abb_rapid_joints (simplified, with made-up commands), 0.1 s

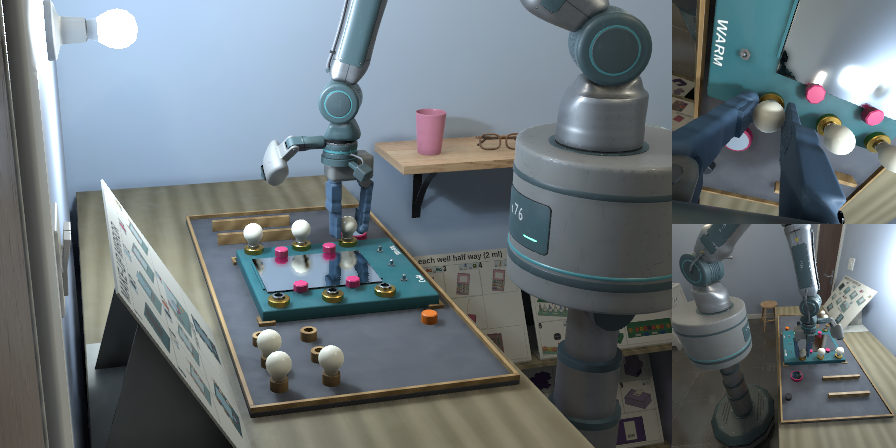R joints 22 48 118 1 14 64, 459 -176 63, 0 1 -100, 100 4 0, 32. Torso joints 356. Base. Camera 948 1399 663, -28 -90 -34, -96 29 1
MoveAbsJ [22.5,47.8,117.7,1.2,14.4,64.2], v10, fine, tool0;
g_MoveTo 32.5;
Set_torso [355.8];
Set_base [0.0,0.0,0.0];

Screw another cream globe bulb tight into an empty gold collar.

MoveAbsJ [23.3,47.8,117.7,0.5,14.2,91.1], v50, fine, tool0;
g_MoveTo 29.2;
Set_base [0.0,0.1,0.0];
